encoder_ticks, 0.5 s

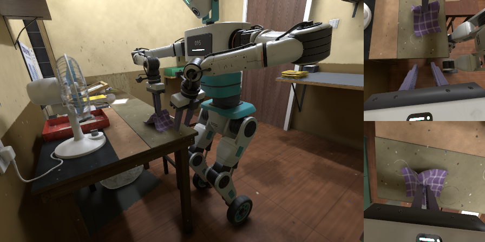R joints 83 31 -95 116 81 -85 84, 364 -85 823, 0 0 -100, 4 -100 0, 11. L joints 84 66 -97 121 97 -60 -32, 370 171 840, -1 -43 -90, -99 -12 7, 44. Torso joints 323. Base. Camera 707 748 1134, -47 -80 -38, -85 53 -6
2991,2398,968,3368,2969,1083,3000,11,2999,2798,940,3429,3154,1364,1689,44,323,0,0,2048

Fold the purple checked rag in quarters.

3015,2400,993,3378,3004,1058,3002,7,2999,2798,940,3429,3154,1364,1689,44,323,0,0,2048
